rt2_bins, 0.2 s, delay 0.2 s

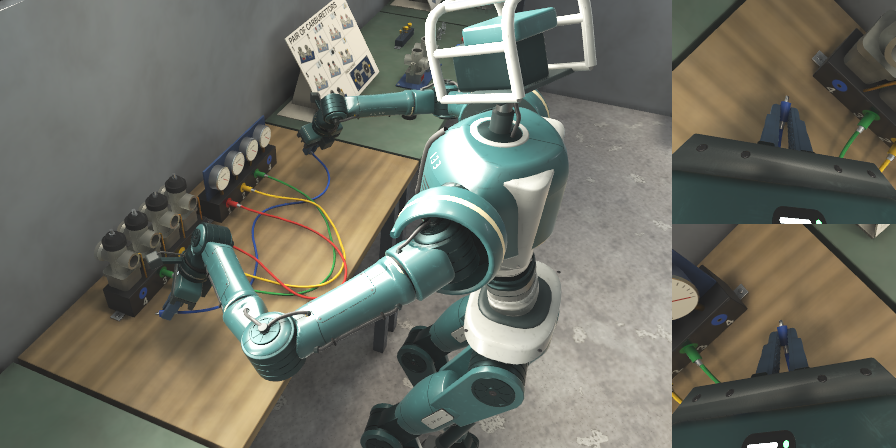R 573 -346 64, 46 -26 -85, -50 -87 0, 12. L 573 320 64, 45 26 -85, 50 -87 -1, 12. Base. Camera -90 992 1023, 31 -71 -64, -91 -40 1

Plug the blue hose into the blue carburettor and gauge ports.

0 131 143 124 127 128 154 254 131 119 124 127 129 101 255 128 128 128
